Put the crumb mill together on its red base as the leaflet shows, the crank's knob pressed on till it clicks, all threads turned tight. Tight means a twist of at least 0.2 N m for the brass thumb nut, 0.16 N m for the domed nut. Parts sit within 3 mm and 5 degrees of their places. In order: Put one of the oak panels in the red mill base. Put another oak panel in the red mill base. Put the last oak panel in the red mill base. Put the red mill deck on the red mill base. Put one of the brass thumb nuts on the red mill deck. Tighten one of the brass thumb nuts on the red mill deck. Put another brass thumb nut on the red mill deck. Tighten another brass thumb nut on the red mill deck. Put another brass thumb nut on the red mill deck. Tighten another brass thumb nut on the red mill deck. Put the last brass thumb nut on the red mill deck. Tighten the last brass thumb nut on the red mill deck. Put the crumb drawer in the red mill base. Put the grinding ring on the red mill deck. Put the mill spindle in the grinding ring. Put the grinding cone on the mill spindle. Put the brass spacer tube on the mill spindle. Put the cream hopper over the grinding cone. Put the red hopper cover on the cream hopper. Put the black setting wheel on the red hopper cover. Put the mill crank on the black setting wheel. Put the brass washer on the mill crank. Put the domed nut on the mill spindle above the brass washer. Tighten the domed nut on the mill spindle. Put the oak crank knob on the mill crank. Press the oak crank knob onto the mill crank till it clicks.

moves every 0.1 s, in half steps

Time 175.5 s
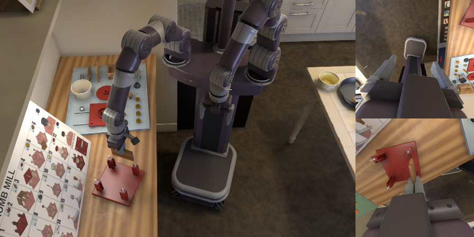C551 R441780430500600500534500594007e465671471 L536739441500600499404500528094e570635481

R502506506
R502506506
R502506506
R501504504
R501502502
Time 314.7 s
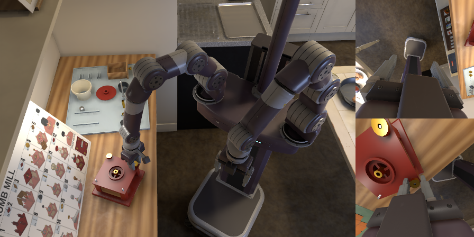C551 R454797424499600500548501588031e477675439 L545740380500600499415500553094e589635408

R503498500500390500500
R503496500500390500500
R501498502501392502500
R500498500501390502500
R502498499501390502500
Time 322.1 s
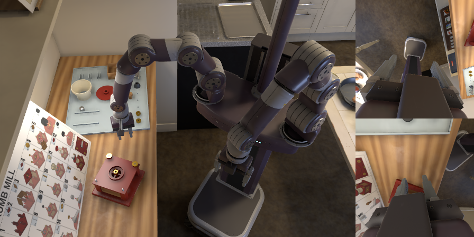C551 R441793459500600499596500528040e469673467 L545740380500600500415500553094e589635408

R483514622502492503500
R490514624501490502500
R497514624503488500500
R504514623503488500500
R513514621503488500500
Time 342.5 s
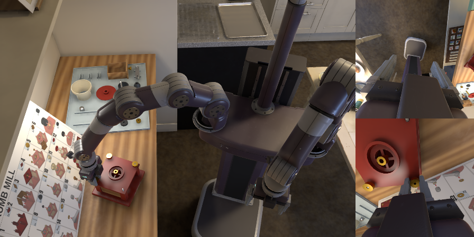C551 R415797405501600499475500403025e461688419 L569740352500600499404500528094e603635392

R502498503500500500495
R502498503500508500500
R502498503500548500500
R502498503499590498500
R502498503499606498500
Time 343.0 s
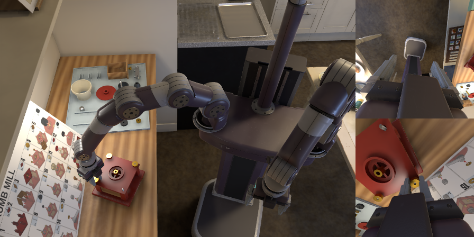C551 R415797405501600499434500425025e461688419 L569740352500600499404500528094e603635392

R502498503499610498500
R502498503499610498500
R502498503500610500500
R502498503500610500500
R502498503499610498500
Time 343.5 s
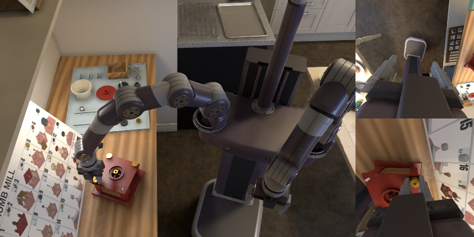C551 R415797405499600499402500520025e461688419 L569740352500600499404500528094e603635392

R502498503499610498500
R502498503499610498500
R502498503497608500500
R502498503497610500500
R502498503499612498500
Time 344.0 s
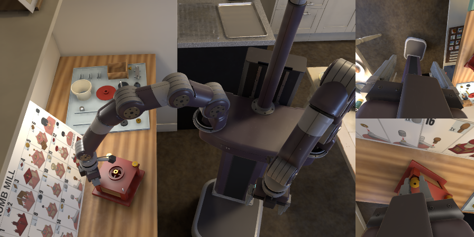C551 R415797405499600500470500595025e461687419 L569740352500600499404500528094e603635392

R502498503499608498500
R502498503499610498500
R502498503497610500500
R502498503497610500500
R502498503497608500500
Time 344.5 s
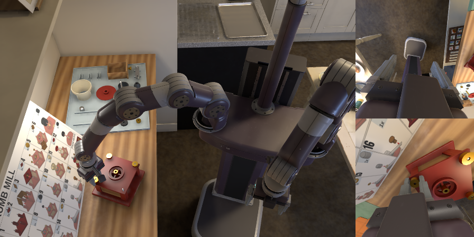C551 R415797405499600500568500573025e461688418 L569740352500600499404500529094e603635392

R502498503500610500500
R502498503500612500500
R502498503497610500500
R502498503497610500500
R502498503500612500500
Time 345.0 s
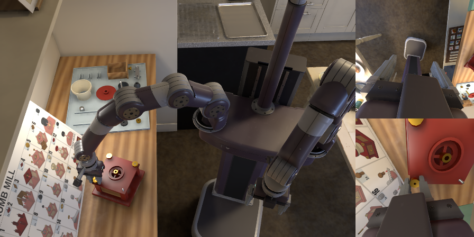C551 R415797405500600500597500476025e461688419 L569740352500600499404500529094e603635392

R502498503500610500500
R502498503499608498500
R502498503499602498500
R502496503500564500500
hold
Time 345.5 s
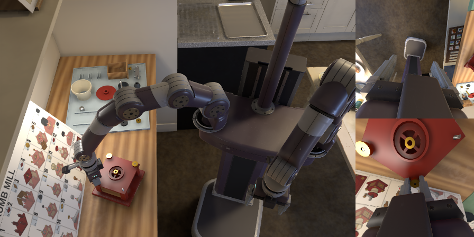C551 R415797405500600500550500413025e461688419 L569740352500600499404500529094e603635392

hold
R501496502500500500500
hold
R501496502500500500510
R502496503500500500506
hold
R503498500
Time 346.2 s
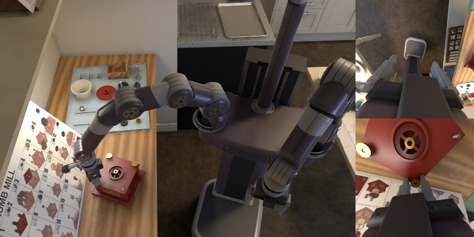C551 R415797405501600500549500413031e461688419 L569740353500600499404500529094e603635392

R503498500500490500500
R503498500500452500500
R503498500501412502500
R503498500501394502500
R503498500501390502500
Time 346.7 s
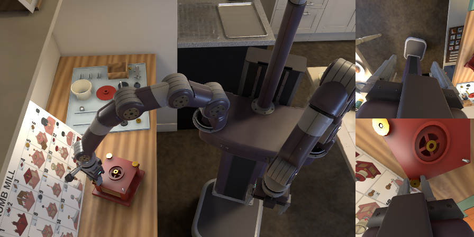C551 R415797405500600501588500453031e461688418 L569740352500600499404500529094e603635392

R501496502500390500500
R501496502500390500500
R501498502501392502500
R504498502501390502500
R504496502500390500500
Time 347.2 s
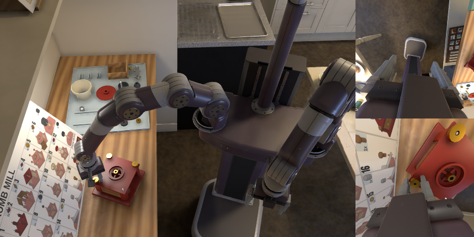C551 R415797405499600501584500554031e461688418 L569740352500600499404500529094e603635392

R503496500500390500500
R501498502501390502500
R501498502501392502500
R503498500501390502500
R504496502501390502500
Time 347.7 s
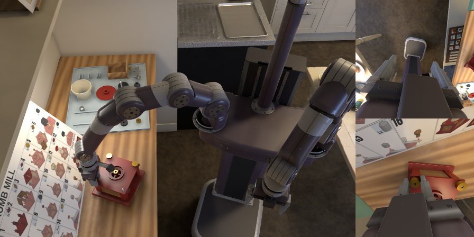C551 R415797405499600500505500600031e461688419 L569740352500600499404500529094e603635392

R504496502501390502500
R504498502503392500500
R501498502503392500500
R501498502500390500500
R501498502500390500500
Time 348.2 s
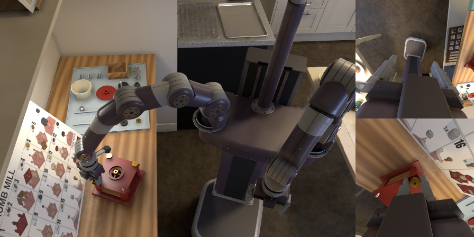C551 R415797405500600499410500544031e461688419 L569740352500600499404500529094e603635392

R501498502501392502500
R503496500501390502500
R504496502501392502500
R503498500501390502500
R503498500501390502500
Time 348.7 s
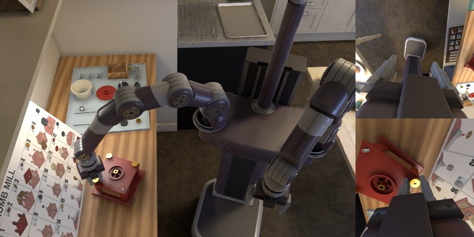C551 R415797405501600499417500444031e461688419 L569740352500600499404500529094e603635392

R501498502501390502500
R502498503500398500500
R504496502500438500500
R503496500498480501500
hold
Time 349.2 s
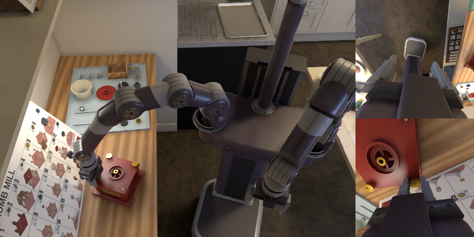C551 R415797405501600499474500403031e461688419 L569740352500600499404500529094e603635392

R502498503
R502498503500502500495
hold
hold
R503498500500500500495
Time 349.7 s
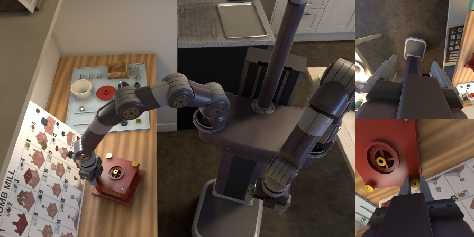C551 R415797405501600499473499404026e461688419 L569740352500600499404500528094e603635392

hold
R502498503500500500495
R502498503500508500500
R502498503500546500500
R502498503500588500500
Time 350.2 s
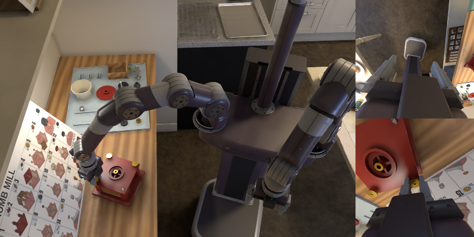C551 R415797405501600499451500413025e461688419 L569740352500600499404500528094e603635392

R502498503500606500500
R501498502500610500500
R503498500499610498500
R501498502497610500500
R501498502498610501500
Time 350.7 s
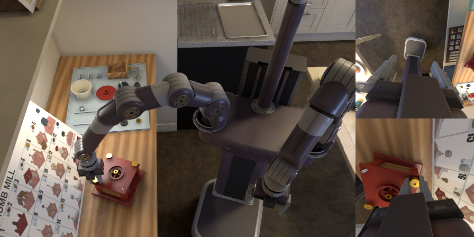C551 R415797405500600499400500500025e461688419 L569740352500600499404500529094e603635392

R501498502500610500500
R501498502499610498500
R501498502497610500500
R501498502497610500500
R501498502499610498500
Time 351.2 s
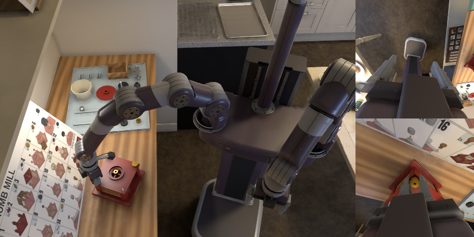C551 R415797405499600500452500588025e461688419 L569740352500600499404500528094e603635392

R501498502500610500500
R501498502498610501500
R501498502498610501500
R501498502497608500500
R501498502497610500500
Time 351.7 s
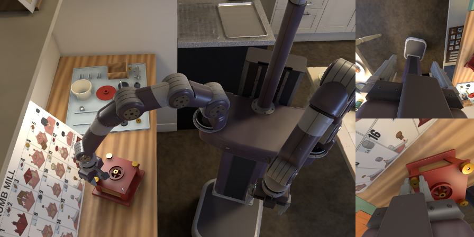C551 R415797405499600501544499590025e461688418 L569740352500600499404500529094e603635392

R502498503498610501500
R502498503498610501500
R502498503498608501500
R502498503498610501500
R502498503498610501500
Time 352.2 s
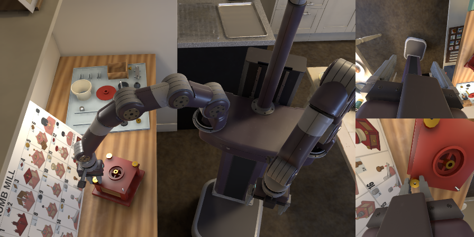C551 R415797405500600501600500495025e461688418 L569740352500600499404500528094e603635392

R502498503500610500500
R502498503499610498500
R502498503497610500500
R502498503500602500500
R502498503500564500500
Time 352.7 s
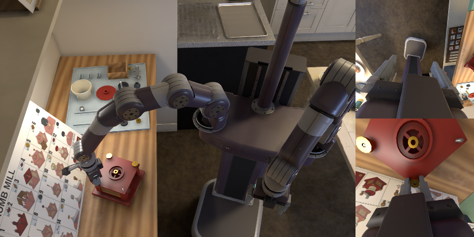C551 R415797405501600500552500414025e461689419 L569740352500600499404500529094e603635392

R502496503500522500500
hold
hold
R502496503500500500510
R502496503500500500506
R504498502500498500500
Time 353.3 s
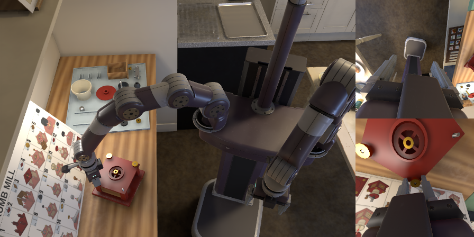C551 R415797405501600500547500412035e461688419 L569740352500600499404500529094e603635392

R503498500
R503498500500474500500
R503498500500430500500
R503498500501400502500
R501496502501390502500
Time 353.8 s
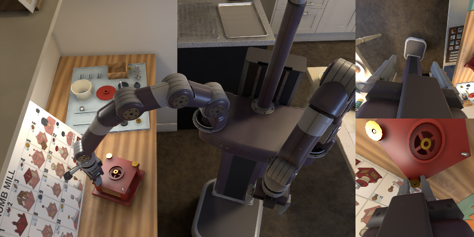C551 R415797405501600501575500434031e461689418 L569740352500600499404500529094e603635391

R502496503500390500500
R504498502500392500500
R503498500501392502500
R501498502501390502500
R501498502500390500500
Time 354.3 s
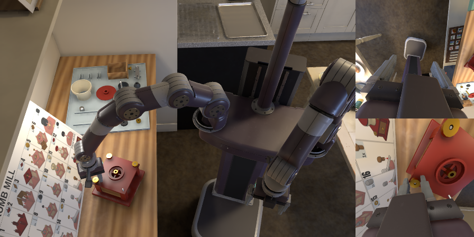C551 R415797405499600501590500543031e461688418 L569740352500600499404500529094e603635392

R503496500500390500500
R503496500501390502500
R503498500501392502500
R503498500503392500500
R502498503503390500500
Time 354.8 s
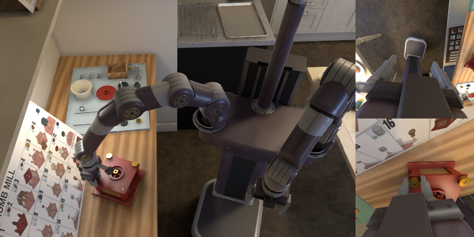C551 R415797405499600501507500600031e461688418 L569740352500600499404500529094e603635392

R501496502500390500500
R501496502500392500500
R504498502501392502500
R504498502501390502500
R503498500501390502500
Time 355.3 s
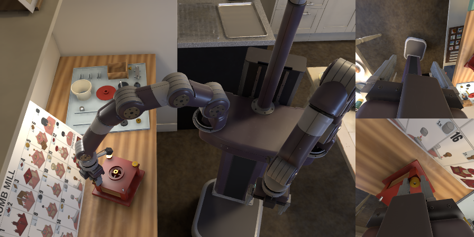C551 R415797405499600499416500555031e461688419 L569740352500600499404500529094e603635392

R501498502501390502500
R501498502501390502500
R503496500501390502500
R504496502503392500500
R504498502503392500500
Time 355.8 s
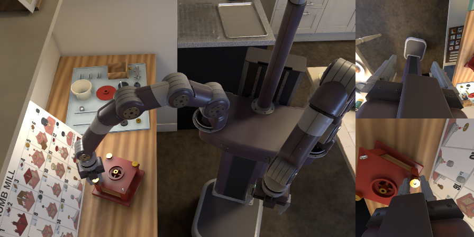C551 R415797405500600499411500454031e461688419 L569740352500600499404500529094e603635392

R501498502500390500500
R501498502500392500500
R502498503500414500500
R503496500500460500500
R503496500
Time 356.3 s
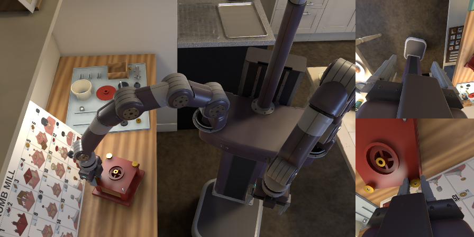C551 R415797405501600500472500404031e461689419 L569740352500600499404500529094e603635392

hold
hold
R502498503498502501495
hold
R503498500500500500495
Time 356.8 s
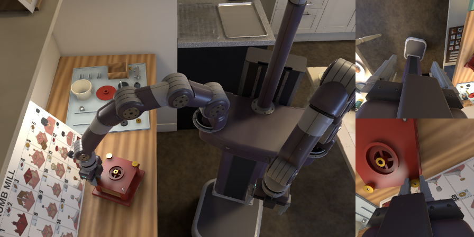C551 R415797405501600499472499404026e461688419 L569740352500600499404500528094e603635392

hold
R504498502500500500495
hold
R502498503500526500500
R502498503500570500500
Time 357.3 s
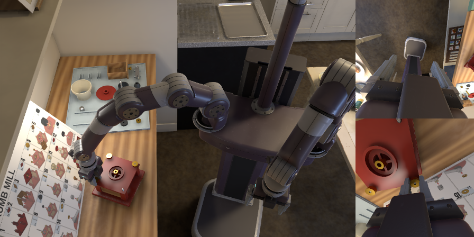C551 R415797405501600499457499410025e461688419 L569740352500600499404500528094e603635392

R502498503500600500500
R502498503500610500500
R504498502499608498500
R503498500497610500500
R501498502497610500500
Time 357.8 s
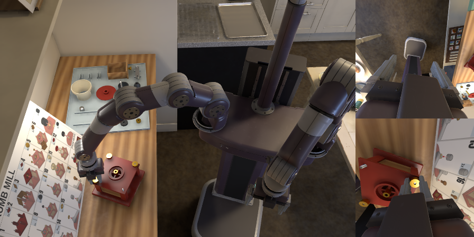C551 R415797405500600499400499492025e461688419 L569740352500600499404500529094e603635392

R501498502499610498500
R501498502499608498500
R501498502499610498500
R501498502497610500500
R501498502498608501500
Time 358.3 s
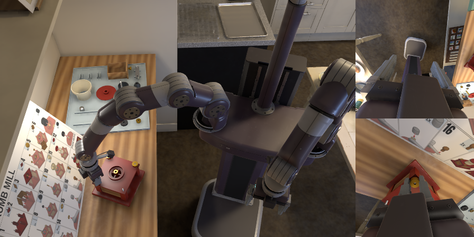C551 R415797405499600499443500582025e461688419 L569740352500600499404500529094e603635392

R501498502499608498500
R501498502499610498500
R501498502498610501500
R501498502498610501500
R501498502497610500500
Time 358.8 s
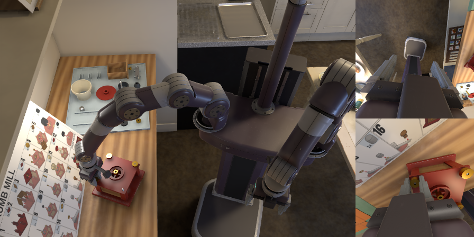C551 R415797405499600501544499590025e461688418 L569740352500600499404500528094e603635392

R501498502497610500500
R502498503498608501500
R502498503498608501500
R502498503498610501500
R502498503498610501500
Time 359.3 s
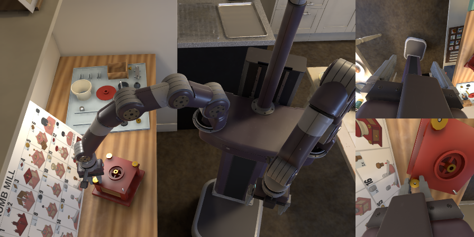C551 R415797405500600501600500506025e461688418 L569740352500600499404500528094e603635392

R502498503498610501500
R502498503497610500500
R502498503499608498500
R502498503500610500500
R502498503500584500500
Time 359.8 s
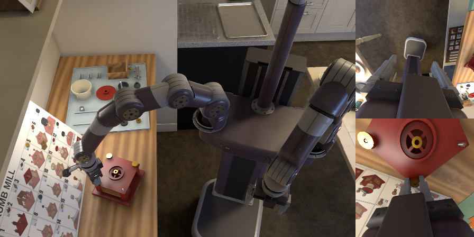C551 R415797405501600500556500417025e461689418 L569740352500600499404500529094e603635392

R502498503500538500500
hold
hold
R502498503500500500510
R502498503500500500506
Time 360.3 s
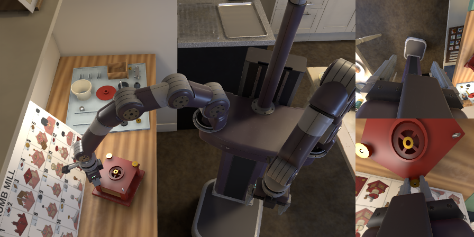C551 R415797405501600500548500412034e461689418 L569740352500600499404500529094e603635392

hold
hold
R503496500500492500500
R503496500500452500500
R503498500501410502500
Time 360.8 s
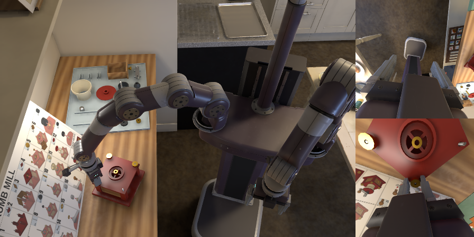C551 R415797405501600501569500427031e461689419 L569740352500600499404500529094e603635391

R503498500501394502500
R503496500500390500500
R503496500500390500500
R502498503501390502500
R502498503501390502500
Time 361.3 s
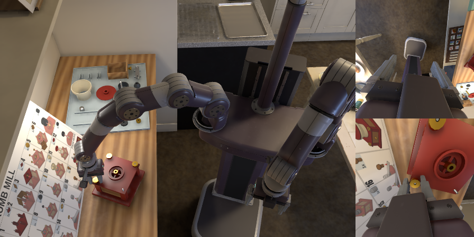C551 R415797405499600501597500524031e461688418 L569740352500600499404500529094e603635392

R503498500501390502500
R503498500500392500500
R503496500502390499500
R501496502501390502500
R501498502501392502500
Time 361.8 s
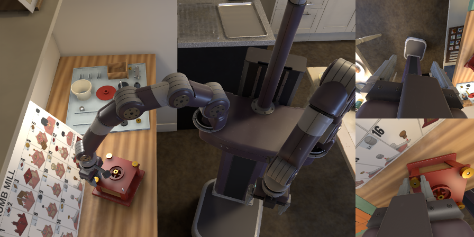C551 R415797405499600500527500596031e461688418 L569740352500600499404500529094e603635392

R504498502501392502500
R503498500501390502500
R501496502503390500500
R502496503503390500500
R503498500500392500500
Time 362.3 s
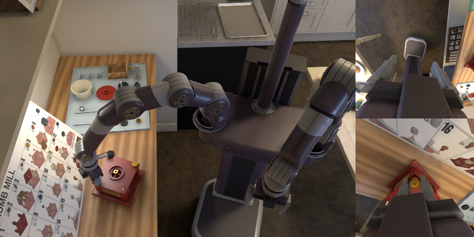C551 R415797405499600499429500571031e461688419 L569740352500600499404500529094e603635392

R503498500500392500500
R501498502501390502500
R502498503501390502500
R504498502501392502500
R503496500501390502500
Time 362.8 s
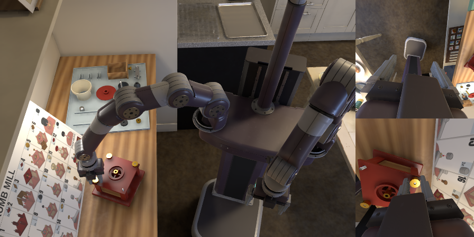C551 R415797405500600499404500473031e461688419 L569740352500600499404500529094e603635392

R503496500501390502500
R504498502501392502500
R502498503501392502500
R501498502501398502500
R501498502500436500500
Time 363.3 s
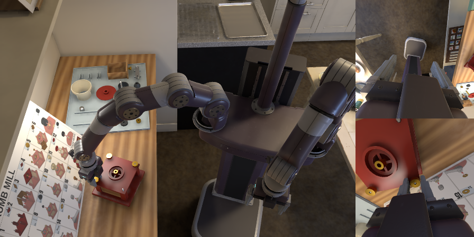C551 R415797405501600499469500405031e461689419 L569740352500600499404500529094e603635392

R503496500500480500500
hold
hold
R502498503500500500495
hold
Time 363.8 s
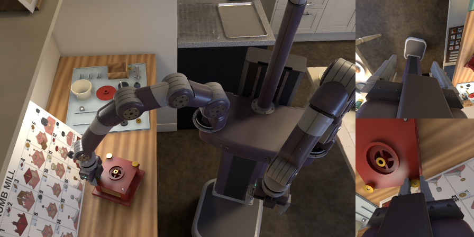C551 R415797405501600499473500404026e461689419 L569740352500600499404500528094e603635392

R501498502500500500495
hold
R502498503500508500495
R502498503500546500500
R502498503500586500500
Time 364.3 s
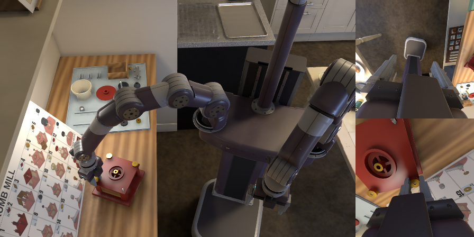C551 R415797405501600499450500413025e461689419 L569740352500600499404500528094e603635392

R502498503500604500500
R501498502498608501500
R501498502497608500500
R501498502497608500500
R501498502500606500500
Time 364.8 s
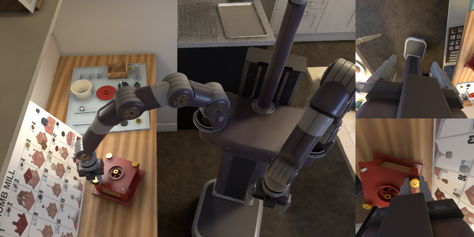C551 R415797405500600499400500498025e461688419 L569740352500600499404500529094e603635392

R501498502500606500500
R501498502499606498500
R501498502497604500500
R501498502498606501500
R501498502500606500500
